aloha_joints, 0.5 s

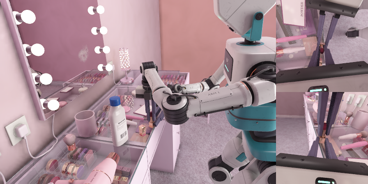R joints 23 29 -42 107 -112 39 -32, 483 47 841, 38 85 -36, 91 -40 0, 23. L joints 78 18 -73 86 -103 102 151, 488 60 877, 0 0 -100, -100 7 0, 16. Torso joints 309. Camera 298 912 1401, 26 -88 -40, -97 -24 -9
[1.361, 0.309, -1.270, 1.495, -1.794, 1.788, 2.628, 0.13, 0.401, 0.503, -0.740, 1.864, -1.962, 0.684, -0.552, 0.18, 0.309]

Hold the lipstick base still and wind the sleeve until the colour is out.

[1.360, 0.309, -1.270, 1.495, -1.795, 1.789, 2.636, 0.23, 0.401, 0.502, -0.740, 1.865, -1.963, 0.684, -0.551, 0.32, 0.309]
